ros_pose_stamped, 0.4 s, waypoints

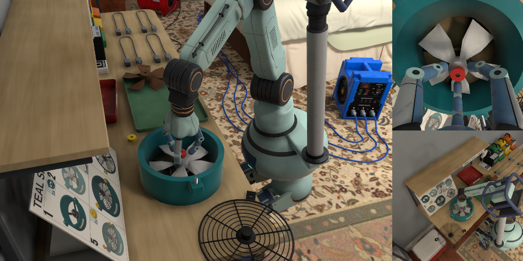R 358 232 88, 3 -4 -100, -57 82 -5, 43, tips 0 -29 147, 25 15 146, -25 15 147. Base. Camera 529 974 772, -22 -75 -62, -96 27 1
pose: {position: {x: 0.3581, y: 0.2320, z: 0.0882}, orientation: {x: -0.299, y: 0.954, z: -0.023, w: 0.006}}
gripper: {position: 0.0428}
thumb: {thumb_x: 0.0000, thumb_y: -0.0295, thumb_z: 0.1467}
index: {index_x: 0.0254, index_y: 0.0147, index_z: 0.1462}
middle: {middle_x: -0.0254, middle_y: 0.0148, middle_z: 0.1466}
base: {forward: 0.0000, left: 0.0000, turn_left: 0.000}

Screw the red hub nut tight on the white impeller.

pose: {position: {x: 0.3575, y: 0.2326, z: 0.0881}, orientation: {x: -0.703, y: 0.711, z: -0.016, w: 0.012}}
gripper: {position: 0.0326}
thumb: {thumb_x: 0.0000, thumb_y: -0.0235, thumb_z: 0.1467}
index: {index_x: 0.0214, index_y: 0.0127, index_z: 0.1462}
middle: {middle_x: -0.0214, middle_y: 0.0118, middle_z: 0.1466}
base: {forward: -0.0001, left: 0.0001, turn_left: -0.001}
